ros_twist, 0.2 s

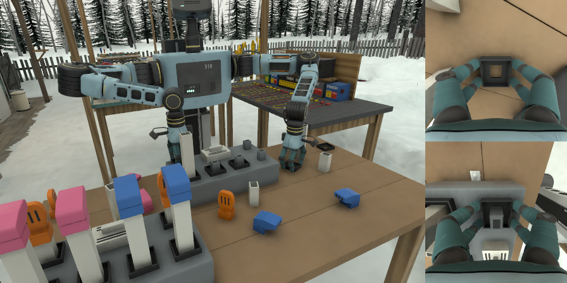R 355 -179 98, -1 0 -100, -100 -1 1, 48, tips 19 -31 131, 19 33 131, -19 33 131, -19 -31 131. L 440 246 15, 1 1 -100, 38 -93 0, 50, tips 19 32 131, 19 -34 131, -19 -33 131, -19 33 131. Base. Camera 1124 -362 505, -85 34 -40, 39 92 -4

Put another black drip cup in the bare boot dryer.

right_twist: {linear: {x: 0.000, y: -0.001, z: -0.004}, angular: {x: 0.00, y: 0.00, z: 0.00}}
right_gripper: {position: 0.056}
right_thumb: {thumb_x: 0.000, thumb_y: -0.025, thumb_z: 0.000}
right_index: {index_x: 0.000, index_y: 0.026, index_z: 0.000}
right_middle: {middle_x: 0.000, middle_y: 0.026, middle_z: 0.000}
right_ring: {ring_x: 0.000, ring_y: -0.025, ring_z: 0.000}
left_twist: {linear: {x: 0.000, y: 0.000, z: 0.010}, angular: {x: 0.00, y: 0.00, z: 0.00}}
left_gripper: {position: 0.033}
left_thumb: {thumb_x: 0.000, thumb_y: -0.068, thumb_z: -0.014}
left_index: {index_x: 0.000, index_y: 0.096, index_z: -0.024}
left_middle: {middle_x: 0.000, middle_y: 0.069, middle_z: -0.019}
left_ring: {ring_x: 0.000, ring_y: -0.071, ring_z: -0.020}
cmd_vel: {linear: {x: 0.000, y: 0.000}, angular: {z: 0.00}}
